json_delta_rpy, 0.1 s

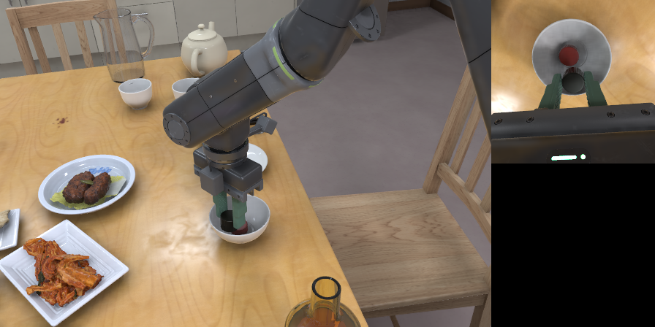R 328 -462 62, 2 -1 -100, -46 89 -2, 31. Camera 463 86 579, -24 -77 -59, -94 33 -5

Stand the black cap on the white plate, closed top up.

{"arm": {"position": {"x": -1.5, "y": -8.2, "z": 9.2}, "rotation": {"roll": -0.1, "pitch": 0.2, "yaw": 1.9}, "grip": 0.26}}
